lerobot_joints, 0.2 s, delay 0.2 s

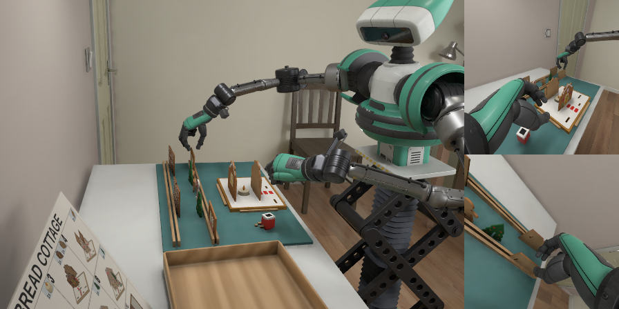R joints 81 52 -82 88 48 -64 41, 621 -288 924, 0 -21 -98, 100 1 0, 19, tips 15 30 125, 24 63 125, 6 64 125, -10 40 66, -21 39 59. L joints 5 57 -9 120 101 -45 -5, 423 133 967, -10 -69 -72, -85 44 -30, 19, tips 15 -30 124, 23 -64 126, 7 -64 125, -10 -40 66, -22 -39 60. Torso joints 274. Base. Camera 788 1154 1387, -20 -93 -32, -98 20 5
{"right_j1.pos": 80.5, "right_j2.pos": 51.7, "right_j3.pos": -81.9, "right_j4.pos": 88.2, "right_j5.pos": 48.3, "right_j6.pos": -63.7, "right_j7.pos": 40.5, "right_grip.pos": 20, "right_thumb_x.pos": 14.6, "right_thumb_y.pos": 29.9, "right_thumb_z.pos": 124.7, "right_index_x.pos": 24.0, "right_index_y.pos": 63.4, "right_index_z.pos": 125.5, "right_middle_x.pos": 6.2, "right_middle_y.pos": 64.0, "right_middle_z.pos": 125.4, "right_ring_x.pos": -9.6, "right_ring_y.pos": 40.5, "right_ring_z.pos": 66.3, "right_little_x.pos": -21.1, "right_little_y.pos": 39.1, "right_little_z.pos": 59.3, "left_j1.pos": 5.3, "left_j2.pos": 56.9, "left_j3.pos": -8.9, "left_j4.pos": 120.1, "left_j5.pos": 100.7, "left_j6.pos": -45.1, "left_j7.pos": -5.2, "left_grip.pos": 20, "left_thumb_x.pos": 15.1, "left_thumb_y.pos": -29.6, "left_thumb_z.pos": 124.0, "left_index_x.pos": 23.5, "left_index_y.pos": -63.7, "left_index_z.pos": 125.5, "left_middle_x.pos": 6.6, "left_middle_y.pos": -63.7, "left_middle_z.pos": 125.4, "left_ring_x.pos": -10.1, "left_ring_y.pos": -40.0, "left_ring_z.pos": 66.2, "left_little_x.pos": -21.5, "left_little_y.pos": -38.9, "left_little_z.pos": 59.5, "t1.pos": 273.6, "forward.pos": 0.0, "left.pos": 0.0, "turn_left.pos": 0.0}

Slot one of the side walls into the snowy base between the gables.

{"right_j1.pos": 79.8, "right_j2.pos": 51.7, "right_j3.pos": -82.1, "right_j4.pos": 88.0, "right_j5.pos": 47.5, "right_j6.pos": -62.8, "right_j7.pos": 41.0, "right_grip.pos": 20, "right_thumb_x.pos": 14.8, "right_thumb_y.pos": 29.6, "right_thumb_z.pos": 124.8, "right_index_x.pos": 24.0, "right_index_y.pos": 63.0, "right_index_z.pos": 125.5, "right_middle_x.pos": 6.2, "right_middle_y.pos": 64.2, "right_middle_z.pos": 125.4, "right_ring_x.pos": -9.7, "right_ring_y.pos": 40.7, "right_ring_z.pos": 65.5, "right_little_x.pos": -20.9, "right_little_y.pos": 39.0, "right_little_z.pos": 59.3, "left_j1.pos": 5.3, "left_j2.pos": 56.8, "left_j3.pos": -8.9, "left_j4.pos": 120.0, "left_j5.pos": 100.7, "left_j6.pos": -45.1, "left_j7.pos": -5.2, "left_grip.pos": 20, "left_thumb_x.pos": 15.2, "left_thumb_y.pos": -29.9, "left_thumb_z.pos": 124.1, "left_index_x.pos": 23.5, "left_index_y.pos": -63.3, "left_index_z.pos": 124.8, "left_middle_x.pos": 5.9, "left_middle_y.pos": -63.3, "left_middle_z.pos": 124.7, "left_ring_x.pos": -10.1, "left_ring_y.pos": -39.9, "left_ring_z.pos": 66.1, "left_little_x.pos": -21.4, "left_little_y.pos": -39.0, "left_little_z.pos": 59.3, "t1.pos": 273.6, "forward.pos": 0.0, "left.pos": -0.1, "turn_left.pos": 0.0}
